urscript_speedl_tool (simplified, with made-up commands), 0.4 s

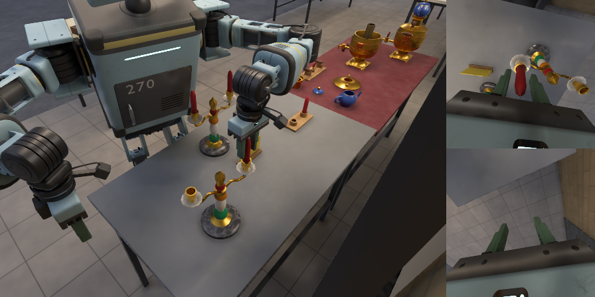R -308 524 325, 0 100 -1, 62 -1 -79, 54. L 66 531 570, 0 100 0, -72 0 -69, 39. Base. Camera 1565, 0 68 73, 100 0 0

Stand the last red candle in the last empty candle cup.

right: speedl(in_tool([0.000, 0.000, 0.000, 0.00, 0.00, 0.00]), a=5)
right: rq_move(129)
left: speedl(in_tool([0.000, 0.000, -0.012, 0.00, 0.00, 0.00]), a=5)
left: rq_move(165)
set_base([0.000, 0.000, 0.000])
